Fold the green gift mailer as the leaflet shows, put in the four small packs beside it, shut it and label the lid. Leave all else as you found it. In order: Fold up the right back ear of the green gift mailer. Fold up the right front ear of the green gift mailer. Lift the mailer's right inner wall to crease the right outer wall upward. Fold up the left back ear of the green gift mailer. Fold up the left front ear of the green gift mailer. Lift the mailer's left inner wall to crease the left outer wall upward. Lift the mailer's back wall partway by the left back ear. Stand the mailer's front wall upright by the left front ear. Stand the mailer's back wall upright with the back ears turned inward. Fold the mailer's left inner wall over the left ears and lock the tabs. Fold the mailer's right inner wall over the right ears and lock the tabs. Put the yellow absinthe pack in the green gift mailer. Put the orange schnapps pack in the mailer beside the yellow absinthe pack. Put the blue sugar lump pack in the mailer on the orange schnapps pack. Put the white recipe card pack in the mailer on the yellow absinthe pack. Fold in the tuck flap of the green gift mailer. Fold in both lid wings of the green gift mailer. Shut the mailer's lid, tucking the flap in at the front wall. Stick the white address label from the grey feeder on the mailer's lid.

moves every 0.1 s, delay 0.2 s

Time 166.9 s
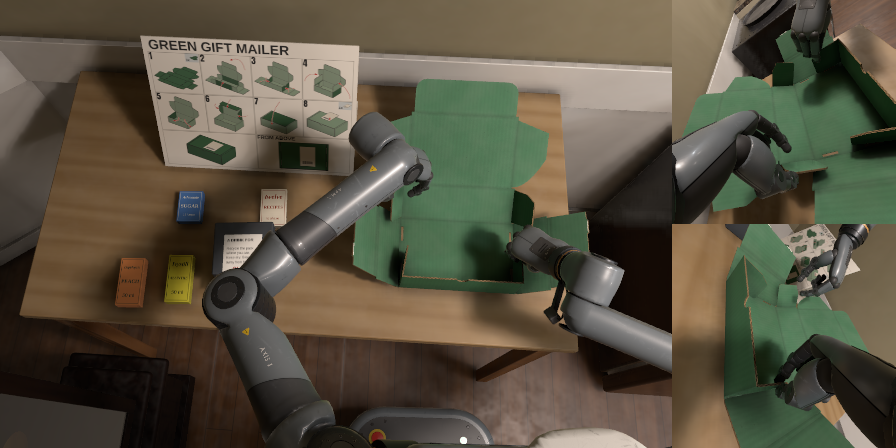C569 R588789341515598516430499571000t515542622i524553623m506545564r486543556e667733260 L527776374479598495406478474016t517476624i525432625m506456575r487460566e458724303

L496519498t500501500i500505500
L497512499t500501500i500505500
Lt500502500i500505500
Li499506500
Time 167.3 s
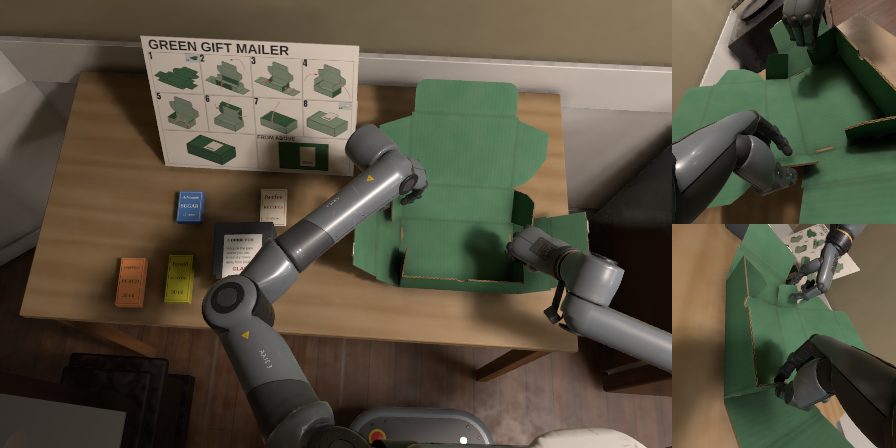C569 R588789341515598516430499571000t516542622i524553623m506545564r486543556e667733260 L525784372479598494406478474008t517472624i525438625m506456575r487460566e458727301

Li499505500
Li499506500
Lt500498500
Lt500491498i499508497m500500499r500500499
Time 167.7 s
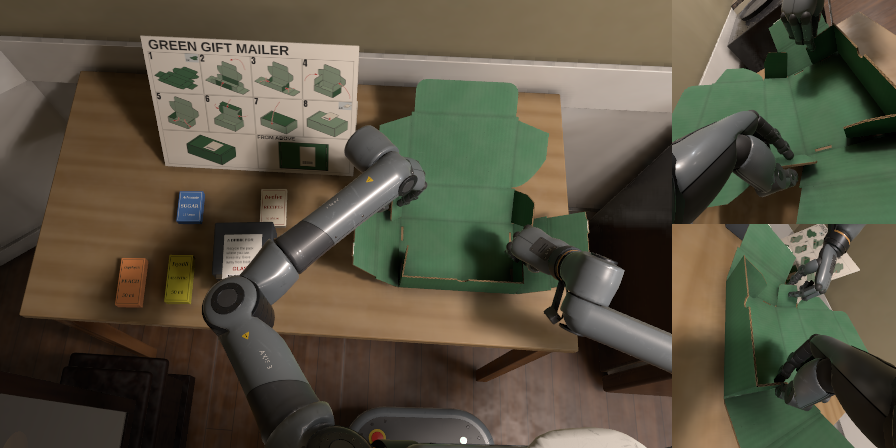C569 R588789341515598516430499571000t516542622i524553623m506545564r486543556e667733260 L525784372479598495406478474006t517473624i524445625m506456575r487460566e457728301

Lt500497500i500503499m500499500r500500501
Lt500498500
Lt501490498i499511496m500500499r500500499
Lt502480493i498520490m500500497r500500497
